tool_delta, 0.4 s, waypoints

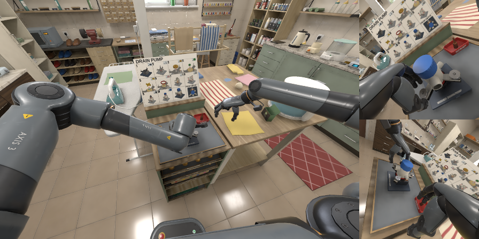R 247 456 470, -1 100 0, -90 -1 44, 70, tips 16 3 124, 27 90 125, 6 90 125, -13 40 67. L -5 507 385, 0 100 0, 36 0 -93, 39, tips 17 -19 123, 26 -75 125, 6 -74 124, -13 -40 66. Base. Head -6 46. Camera 621, 0 71 70, 100 0 0

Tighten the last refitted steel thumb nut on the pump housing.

R500500500500500501499t500500500i500500500m500500500r500500500 L449493472500500531531t500516500i501485500m500484500r500500500 B500500500 E499500
